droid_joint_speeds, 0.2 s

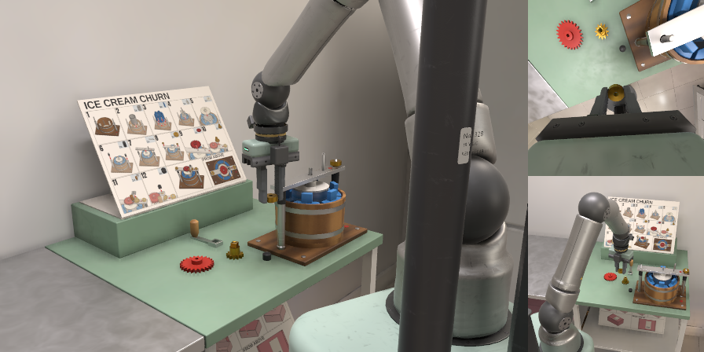R joints 15 26 22 111 -14 45 12, 511 26 178, 0 0 -100, 5 -100 0, 28. Torso joints 573. Base. Camera -409 505 512, 86 -43 -27, -45 -89 -1

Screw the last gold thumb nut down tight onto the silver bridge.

[0.47, 0.08, 0.51, -0.23, -0.26, 0.28, -1.37, 0.87, 0.002, 0.000, 0.000, 0.00]
